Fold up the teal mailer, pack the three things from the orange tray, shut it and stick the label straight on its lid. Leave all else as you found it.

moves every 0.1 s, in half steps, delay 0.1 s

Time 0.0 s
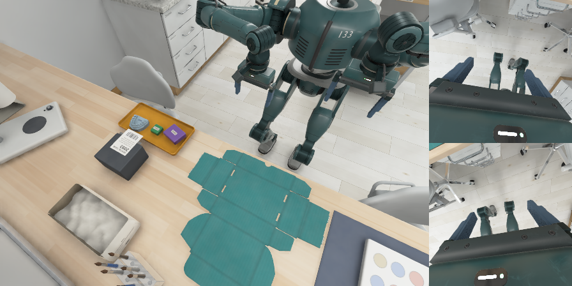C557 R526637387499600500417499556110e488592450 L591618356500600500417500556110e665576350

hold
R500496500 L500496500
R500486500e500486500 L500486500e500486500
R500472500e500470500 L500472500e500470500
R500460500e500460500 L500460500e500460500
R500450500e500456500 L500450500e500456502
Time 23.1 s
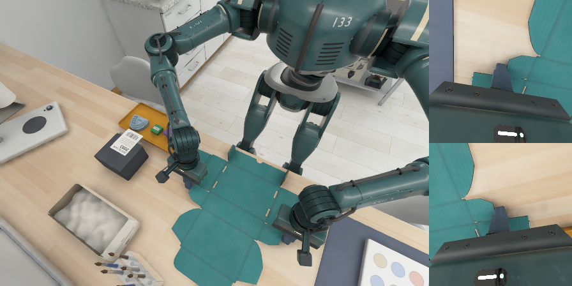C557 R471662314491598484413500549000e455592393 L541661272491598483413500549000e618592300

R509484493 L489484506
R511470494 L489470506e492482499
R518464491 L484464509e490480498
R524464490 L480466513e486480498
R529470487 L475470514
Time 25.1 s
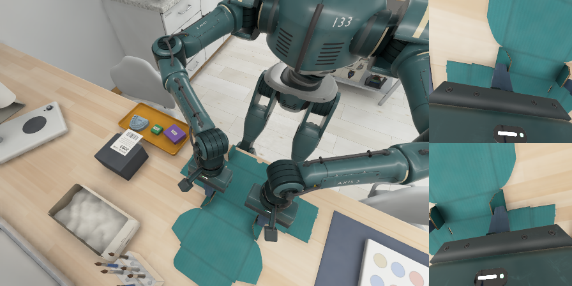C557 R488649305490598483413500549000e463587381 L525648281490598483413500549000e603588301

R470458556502500498500 L564456505505500497500e563474491
R455484569504500499500 L581484500e578484493
R448504576504500499500 L591504500502500498500e586498497
R448510576504500499500 L594512498504500499500e587504503
R448512576 L592512498504500499500e584502508
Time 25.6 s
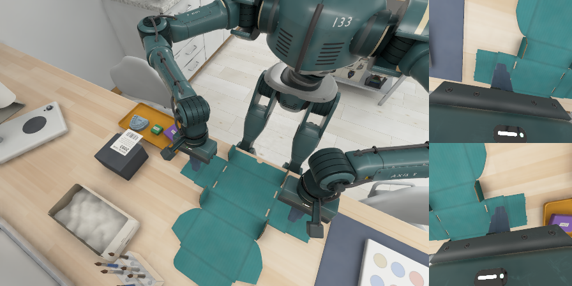C557 R477642322492599485413500549000e452581396 L545641282491598485413500549000e622582299

R449514574502500498500 L590514497505500497500
R454528567504500499500 L582528498
R460546556504500499500 L567548498502500498500
R476570532504500499500 L539570499502500498500
R492582511 L514580500503500496500
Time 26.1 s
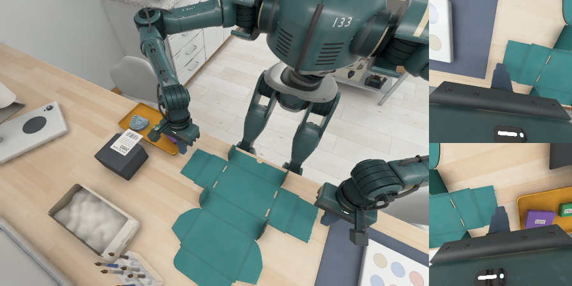C557 R465650340493599488413500549000e445584416 L566650281492599488413499548000e642585303

R498568502502500498500 L502566498502500498500
R500540500 L498540498
R500516500 L500518502
hold
R500504500
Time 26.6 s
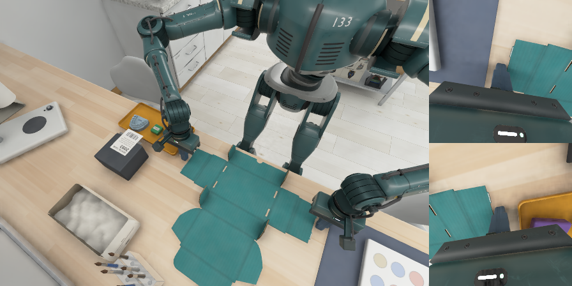C557 R465662341494599489413500549000e445590415 L567662281493599489413500549000e642591303

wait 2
R506502499 L494502499
R513500496 L490500498500502498500
R515500495 L488500500500502500500
R511496496 L489498502
R509480495 L491482505e496484497
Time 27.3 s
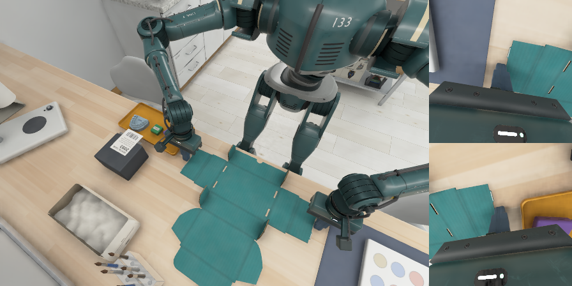C557 R467662340494599489413500549000e445590414 L565662281494599489413500549000e640591303

R509460493 L491462505
R520444489e499472494 L482444509
R524446488 L478444512
R507486495 L491486505
R487532506 L511532494
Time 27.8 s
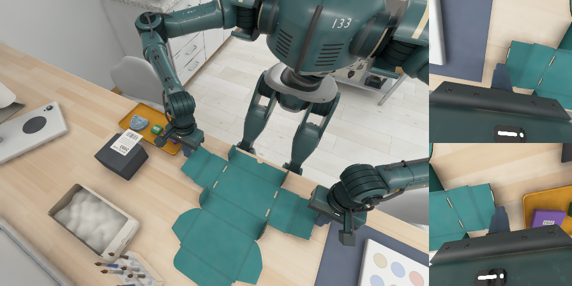C557 R470652339493599490413499549000e446586413 L563652282494599488413501549000e639587302

R480554511 L518554491
R486550508 L513550494
R495530503 L504530499
R504506499 L496506501
R509476493 L489476504e492482497
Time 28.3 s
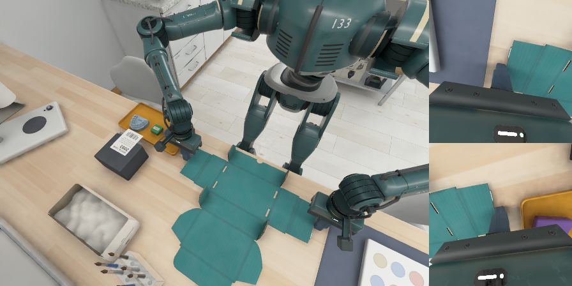C557 R467662340494599490413500549000e445590415 L566661281494599489413500549000e641591303

R514454492 L486454508
R524438488 L477440514
R533436483 L468436519
R543438477 L459438523
R549444474 L455442527
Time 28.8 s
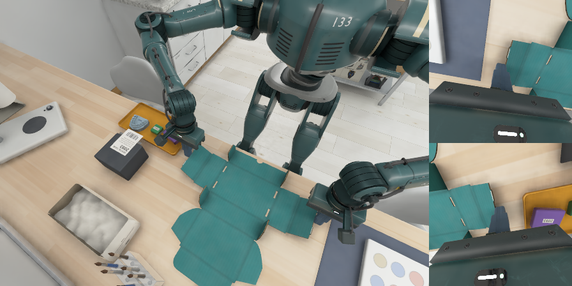C557 R471650338493599490413499549000e446585412 L562650283494599488413501549000e638585302

R554452471 L448452530
R554460469e518478454 L446462529e473492493
R550474472e520480457 L450472528
R540484479e510490479 L460484521e460484495
R500504502e500502502 L500502500e498488500
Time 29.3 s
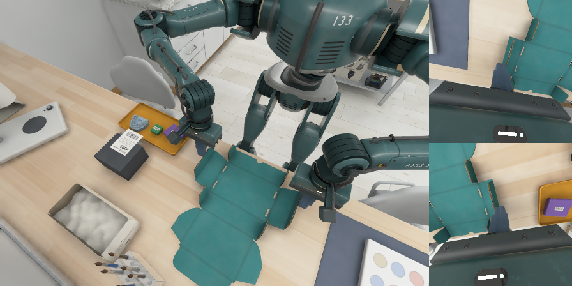C557 R484638330494599489413500549000e450579401 L549638291493599489413500549000e627582300

R457520523 L541520477
R442532530 L556534469
R449532528 L551534472
R462492520 L536490478
R481450515500498500500 L518448491500500500513
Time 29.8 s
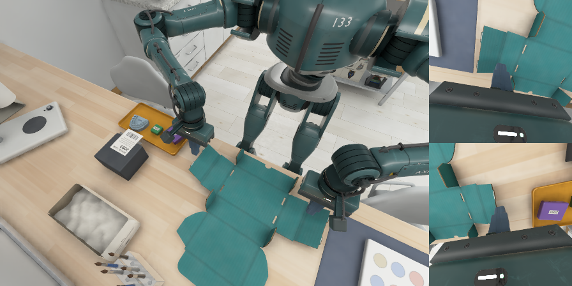C557 R476643335494599489413500549000e447582408 L556643286493599489413500549000e634583301

R523452520500486502500 L471454513
R558478526501468504500 L425482534500500498525
R544494516505436507500e504490490 L401498542e407494488
R515498505506408511500e503490494 L401500544502500500520e404492493
R502500500506396511500e500496500 L403502544
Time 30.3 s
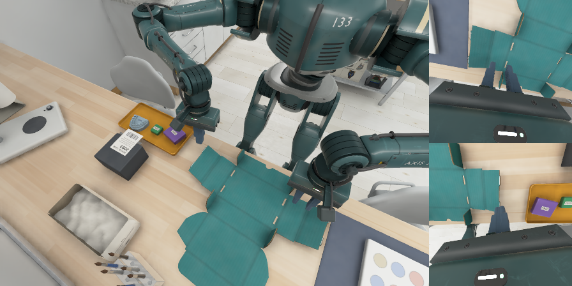C557 R482635340494599489403497524000e446579410 L545635291494599489413500549025e624580300

R506502503506398511500 L405510542500500500517
R529506511501422504500 L422538537
R555512522496450497500 L442568532500500500517
R568514528495462495500e500504502 L463590524
R571514526495464495500 L477598516
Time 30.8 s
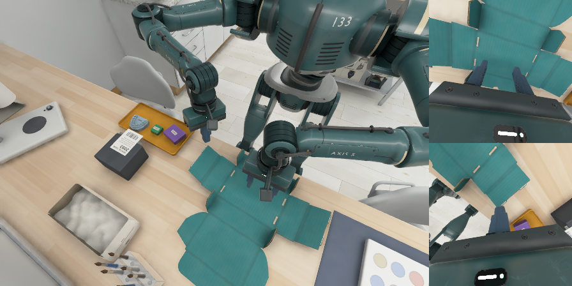C557 R488636343497599487415491448000e446579411 L523643302495599490413500549060e601584302

R571514526495464493500 L490586508
R569516526495464493500 L497566504e495528505
R565524525495464493500 L500534502
R555536524495466493500 L502514500502500500500
R532548514497474495500
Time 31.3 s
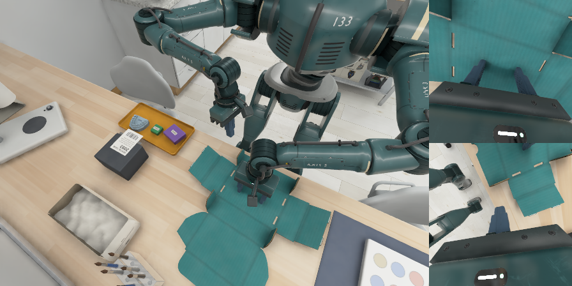C557 R506640349507598483435491425000e447582409 L520661304494599490413500549063e596592304

R511550504496482497500
R504540501498490498500
R500526500500496498500
hold
R498504500
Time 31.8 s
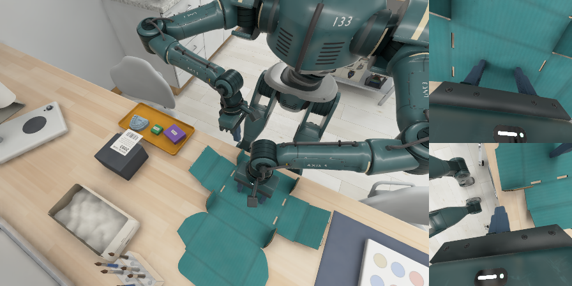C557 R512652352513597482450491414000e447588409 L520661304494599491413499549063e596593304

hold
hold
R500500498500498500500
hold
hold
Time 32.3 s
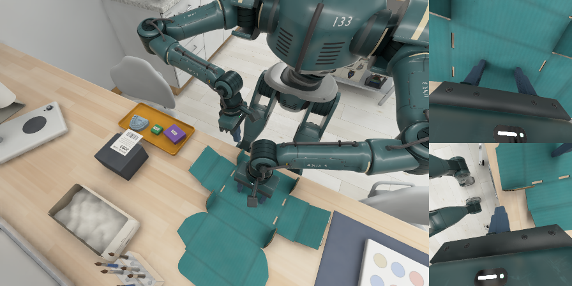C557 R512652352514597482451491413000e447589409 L520661304494599491413499549063e596593304

R498500500
R500500498 L502510500500502500500
R509500493500502500500 L504496499500506500500
R519500487500504500500 L509482493500508500500
R523500484500504500500e511496470 L522478479500506500500
R525500484500504500500 L534492469
R525500486500504500500 L526516476
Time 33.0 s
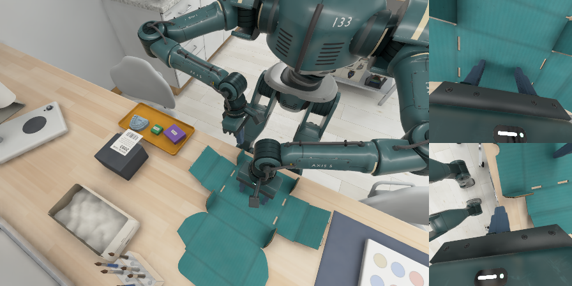C557 R515652350513597482449491414000e449589405 L521659303494599491415500553064e599591303

R522500488500504500500 L510530492
R512500492 L502524500
hold
R500502498
hold
hold
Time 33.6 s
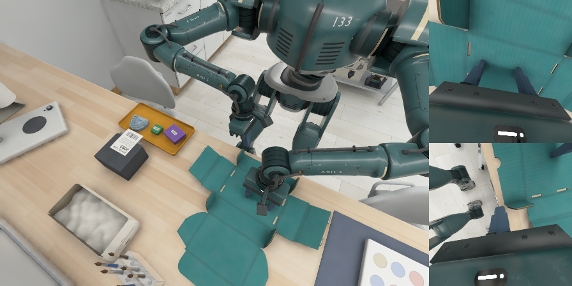C557 R520652347513597482447491416000e451589399 L525661299494599491415500553064e602593302

hold
R493502493
R487502483500502500500
R485492479
R486480477
R484476473
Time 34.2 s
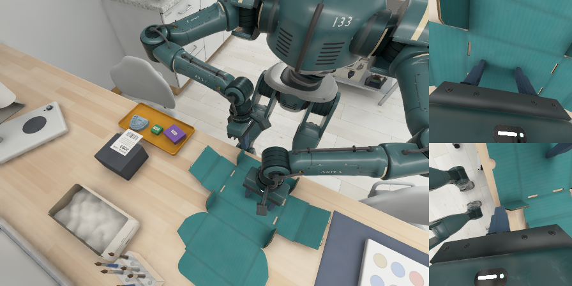C557 R518651345513597481446491416000e451589399 L525661299494599491415500553064e602593302

R481478466
R478482462
R475490459 L502514500
R473498457500500498500
R473504459502500498500
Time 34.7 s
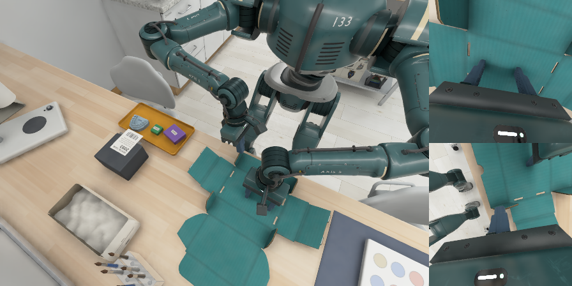C557 R514646338513597482446491416000e452586398 L525661299494599490415500553064e602593302

R475510459504500499500
R475514459504500499500e509502485
R476518461504500499500e511502482
R480520466502500498500
R486520477
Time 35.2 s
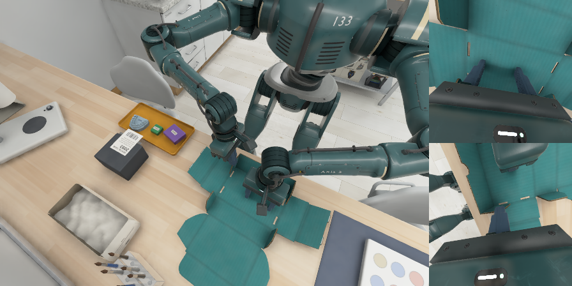C557 R507647326515598485446496416000e454586394 L525661299493599490415500553064e602593302

R492518488 L502508500500500498505
R497514495 L504478503498500500500
R498512500502500500500 L505444505495500503509e516462493
L505420507493500505500
L508422514495500503504
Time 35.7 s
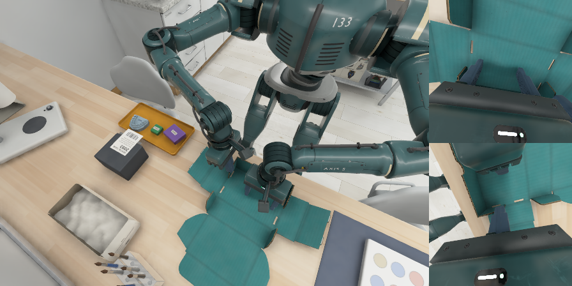C557 R505649322516598485446496416000e455588393 L526658300493599490415500553073e604589301

L519442530495500503500
L532468548493500503505
L538490561493500503500
L538508561495500503500
L524528537
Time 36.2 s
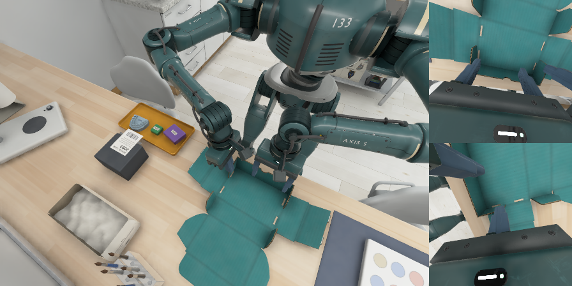C557 R504649322516598485446496416000e455588393 L532642310489598483415500553082e611582300

R500504500500500502500 L508540514
R492478488495500505500 L500528502
R480452472488502508500
R466458449484502509500
R457482434484502509500e511484482
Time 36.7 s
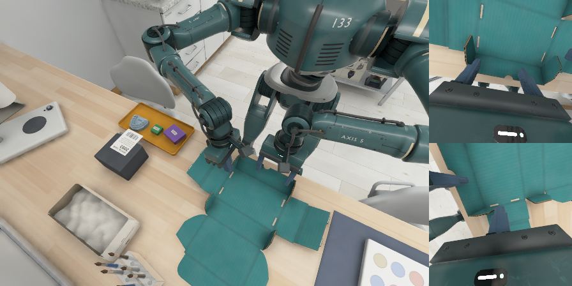C557 R502644319513597481446491416000e455585393 L536649315488598482415500553082e612586300

R454496425486502510500 Le500494500
R453498423484502509500
R452502427484502509500
R455510431484502509500
R470532452486502508500
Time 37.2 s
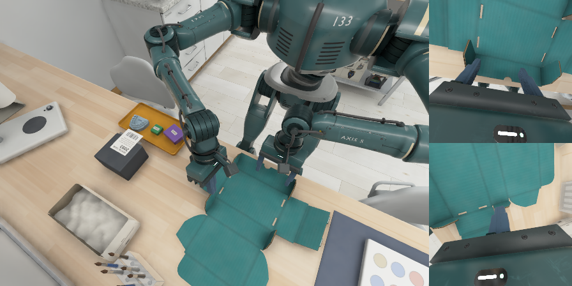C557 R489641300504594467446474420000e459584387 L536649315488598482415500553082e612585300

R484550475491500505500
R492544488495500503500 L500500500
R497530495
R500514498498500502500
hold
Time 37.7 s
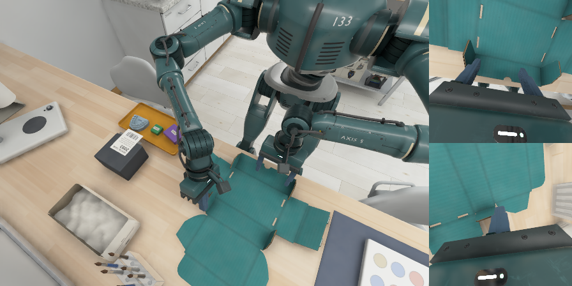C557 R485650292499592461447467422000e461589384 L535649315488598482415499553082e612585300

R500500500
hold
hold
R501456504505500497500 L476502461505500497491
R508420514509498493500 L454510427509500493482
R525434541511498494500 L449530422512498492500
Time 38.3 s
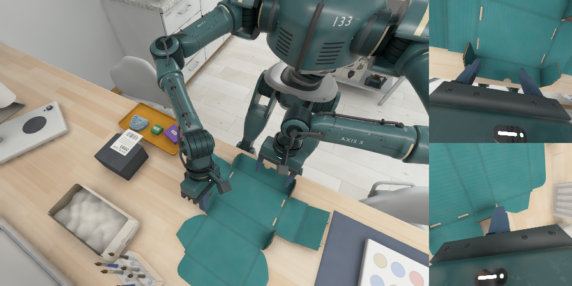C557 R485647293500592461447467422000e461588384 L534649312489598483415500553077e611585300

R544472573511498494500e474476530 L456552436511498494500
R554490588511498494500e471484538 L474562463507500497500e468528509
R555498593511498494500e473492536 L492558488
R557498593512498492500e478496533 L498534500500500500500
R555500593514498492500e481498529 L500514502
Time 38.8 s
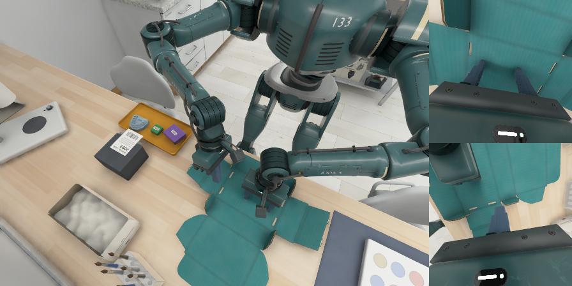C557 R495638309505595470447477419000e455582392 L524660298494599491415500552064e601592302

R555504591514498492500e483500526
R552512588511498494500e486504522
R542528572509498495500e491508517
R530540552507498495500
R517536531
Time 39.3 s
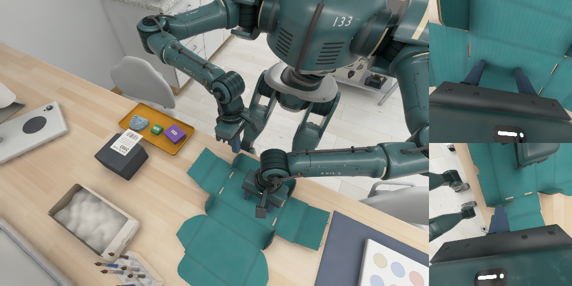C557 R510640335511597480447489416000e451582399 L524661298494599491415500552064e601592302

R509524518
R505512507
R502504500
hold
hold
hold
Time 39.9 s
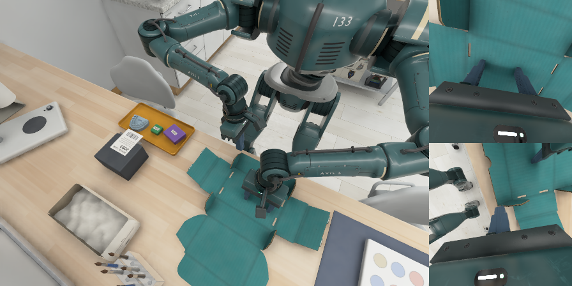C557 R513646340513597481447491415000e451585400 L524661298494599491415500552064e601592302

R488502476
R477504455
R476504453502500498500
R477504457504500499500
R477506459504500499500
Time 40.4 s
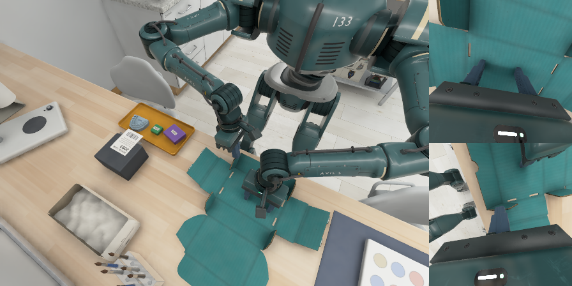C557 R509646332514597483447492415000e452586397 L524661298494599491415500552064e601592302

R477508459503500496500
R478512464503500496500
R479518468504500499500
R486518477
R492514486
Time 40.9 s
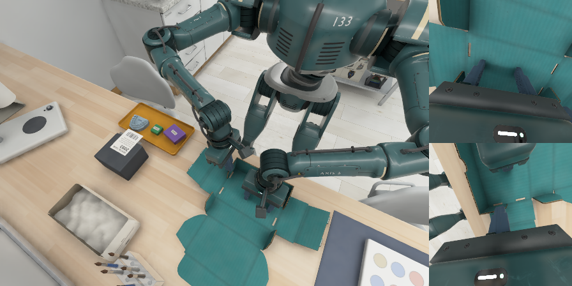C557 R504649322516598486448497415000e455588393 L524661298494599491415500552064e601592302

hold
hold
R500506500
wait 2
L501478504498500502504
L503444507495500503509
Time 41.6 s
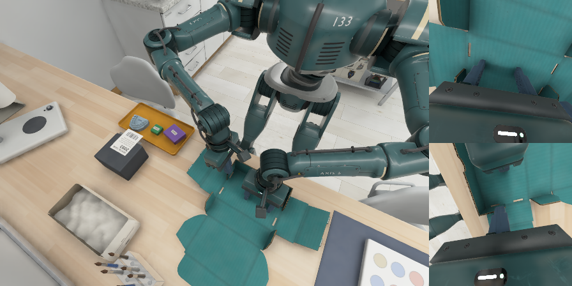C557 R503649321516598486447496415000e455588392 L524661298494599491415500552064e601592302

L505420507493500503500
L510422512493500503504
L519442530495500503500
L532468550495500503505e532478493
L540490562493500503500e531486495
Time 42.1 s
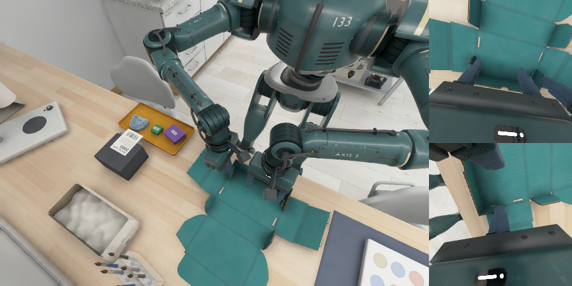C557 R503649321516598486447496415000e455588392 L526645301491599486415500552077e606584300

L540508560493500503500e527496497
L526528539
L508538514
L500530502
hold
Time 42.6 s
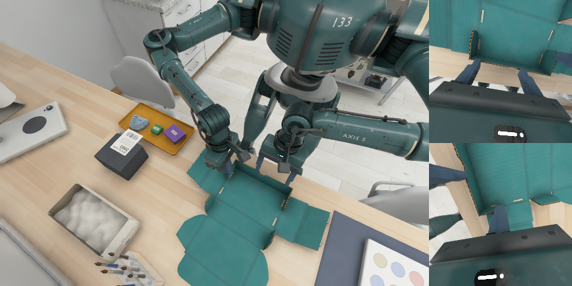C557 R503649321516598486447496415000e455588392 L535647314489598482415500552082e612584300

L500510500
hold
hold
R492474486493500503500e498482502
R481446470486500508500e498468500
R468454448484502509500e506474489
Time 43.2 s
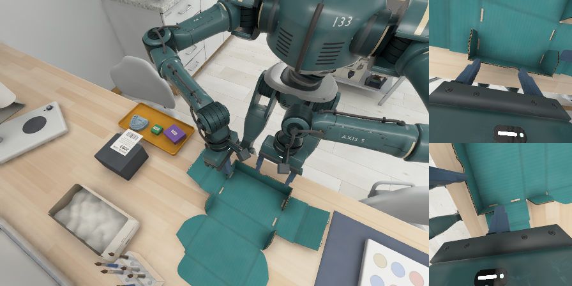C557 R502645319514597482447492415000e455587392 L535648314488598482415500552082e612584300

R457482432484502509500e511492484
R451496422484502509500e516498476
R450498424484502509500
R452502425484502509500
R455510429484502509500
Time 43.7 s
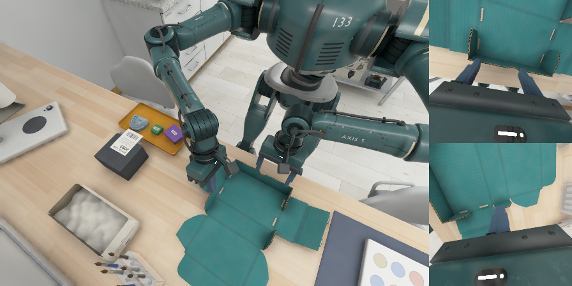C557 R491641302506595470448477418000e458584388 L535648314488598482415500552082e612584300

R468532450489502506500
R482550473491500505500
R492546488
R497530493498500502500
hold
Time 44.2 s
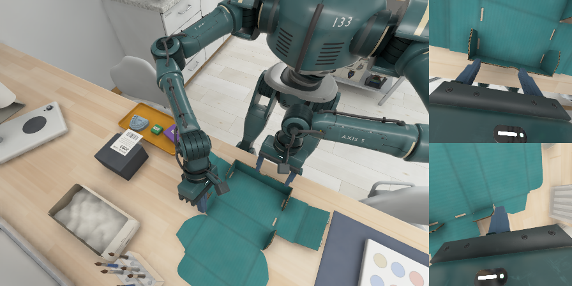C557 R484650291500592461449467421000e462589384 L535648314488598482415500552082e612584300

R498506498
R498502500
hold
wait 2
R503502507
R505502515e490492510 L497510495
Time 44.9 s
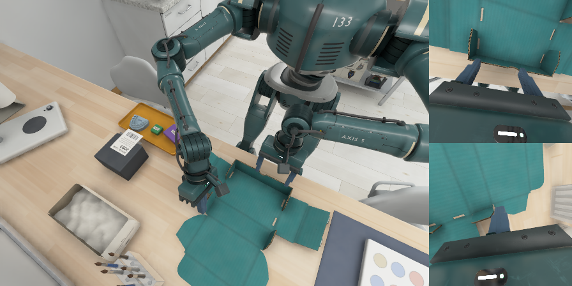C557 R484651291500592461449466421000e462590383 L535648314488598482415500552082e612584300

R509494518
R511484518502500498500 L497510495
R514482523505500497500
R516482525505500497500 L499510496
R520486528507498495500
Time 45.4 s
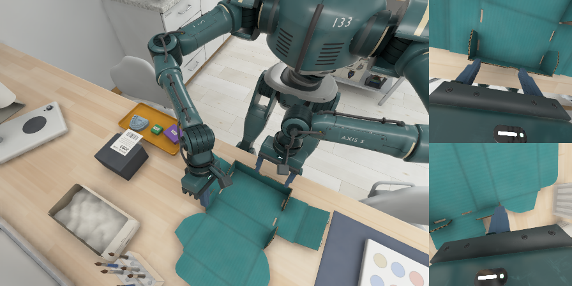C557 R486648296500592461448467421000e459588386 L535647314488598482415500553082e612584300

R521492530509498495500
R521498532511498496500
R522500534511498494500
R522506536512498492500
R522512534514498492500
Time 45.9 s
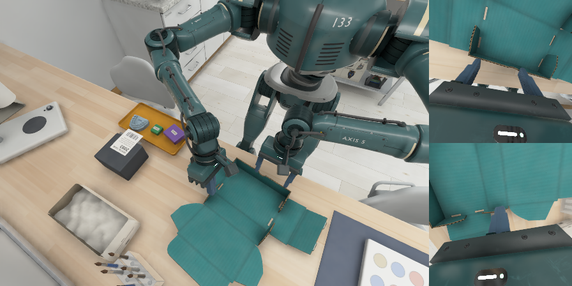C557 R491645303504594467448474419000e457586389 L535648314487598483415498553082e612584300

R522518534516498491500e500502500
R522522536518498491500e500502500
R520526536518498491500
R519526532516500493512
R514522525507500497500
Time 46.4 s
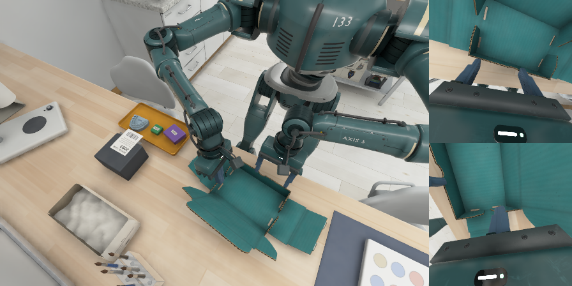C557 R497647313512597479448488415000e456587390 L535648314487598482415498553082e612585300

R508520522502500500523
R505518517
R502520511
R501522506
R497522504
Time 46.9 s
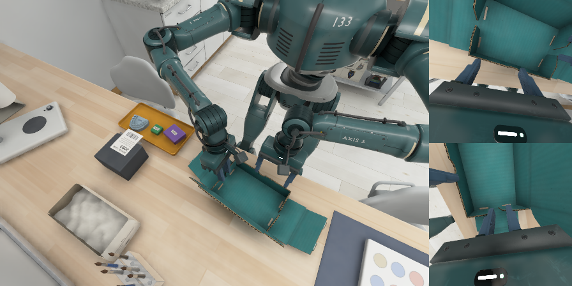C557 R500648317513597480448490415024e455587392 L535648314487598482415498553082e612585300

hold
hold
hold
hold
hold
R491518505
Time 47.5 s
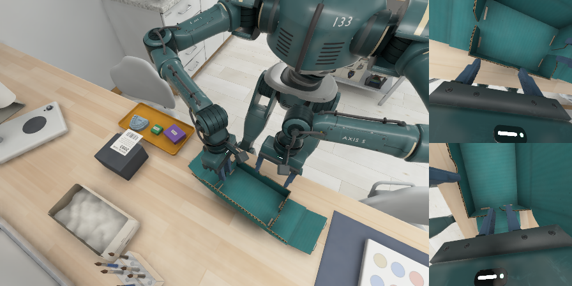C557 R501649318513597481448490415024e455588392 L535648314487598482415498553082e612585300

R488518510
R492516511502510500500 L499508496
R498516510502516500500
R501514506504514499500
R501512504504508499500
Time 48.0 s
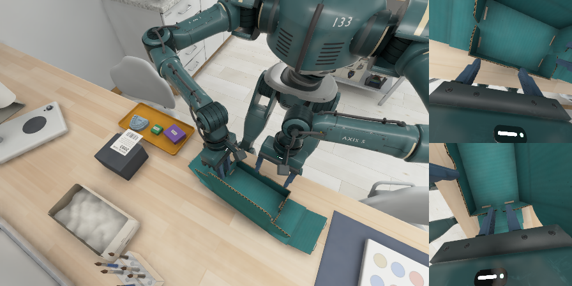C557 R500650320512597479443490418024e454588394 L535648314487598482415499553082e612584300

R500512502502504500500
hold
R500510502
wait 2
L514476480506502503488
L529448462511504508476
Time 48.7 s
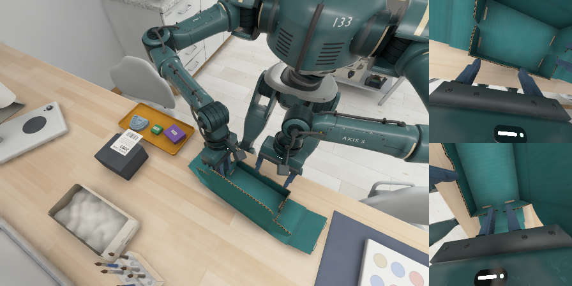C557 R500650320511597479440490420024e454588394 L534648314487598483415499553082e612584300

L540456444512504512500
L545484429512506512473
L549502419514506513500e583504510
L549504417514504513479
L549502417512504512500
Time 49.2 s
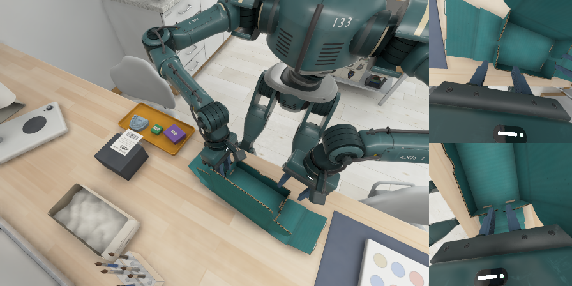C557 R500650321511597480440490420024e454588394 L544640300478597493418485556051e633583301

L551502419512506512486
L556506424514506513500
L561510429514506513486
L562522438512506512500
L553536452512504512485
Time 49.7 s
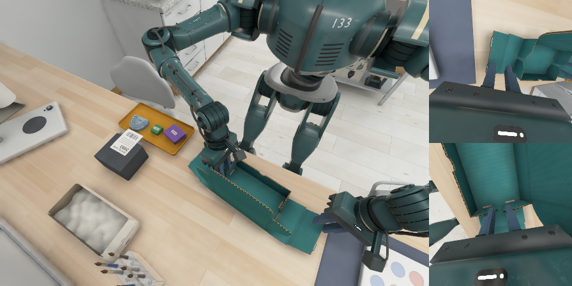C557 R500650321511597480440490420024e454588394 L560641276465593509425466557015e647587304

L522550479512504510500
L491556505510504510500e488524498
L481546513507504507500e488516498
L488528510
L493514505
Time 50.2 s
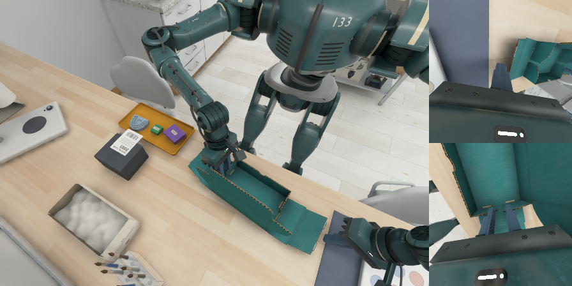C557 R500650321511597480440490420024e454588394 L565652271457588519431454555000e648593306

L498504502500500500500
hold
hold
hold
L491496503
L484490507
